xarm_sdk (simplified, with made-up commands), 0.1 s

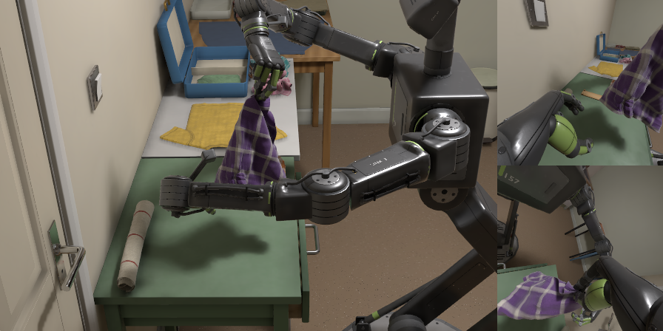R 435 17 1174, 27 23 -94, -64 77 1, 0, tips 11 36 124, 18 50 125, 5 51 124, -10 43 56, -22 42 51. L 577 200 986, -43 -45 -78, -66 75 -7, 55, tips 15 -12 124, 24 -82 125, 7 -82 125, -10 -40 66, -21 -39 59. Base. Camera 398 1498 1828, 4 -87 -50, -100 -3 -3
right.set_servo_cartesian([434.8, 16.7, 1174.1, 179.7, 20.6, -140.0])
right.set_gripper_position(0)
right.move_thumb(11.4, 35.8, 124.1)
right.move_index(17.9, 49.9, 125.3)
right.move_middle(5.5, 50.5, 123.9)
right.move_ring(-10.1, 42.8, 55.8)
right.move_little(-21.9, 41.9, 50.9)
left.set_servo_cartesian([576.6, 199.5, 985.8, -175.0, -38.6, -141.6])
left.set_gripper_position(486)
left.move_thumb(15.3, -11.7, 123.9)
left.move_index(23.9, -81.7, 125.4)
left.move_middle(6.6, -81.6, 125.4)
left.move_ring(-9.6, -40.3, 65.6)
left.move_little(-21.2, -39.1, 59.4)
base.move(0.0, 0.0, 0.0)

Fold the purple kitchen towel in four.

right.set_servo_cartesian([434.8, 16.8, 1174.2, 179.7, 20.6, -140.0])
right.move_thumb(17.5, 59.0, 115.3)
right.move_index(19.5, 35.3, 119.4)
right.move_middle(5.1, 42.2, 119.4)
right.move_ring(-10.2, 42.6, 55.8)
right.move_little(-21.5, 41.9, 50.9)
left.set_servo_cartesian([571.0, 194.4, 982.6, -177.2, -44.8, -135.6])
left.move_thumb(15.3, -11.8, 123.9)
left.move_index(23.8, -81.4, 125.4)
left.move_middle(6.6, -81.7, 125.3)
left.move_ring(-9.7, -40.4, 65.1)
left.move_little(-20.9, -39.1, 59.3)
base.move(-0.1, 0.2, 0.0)
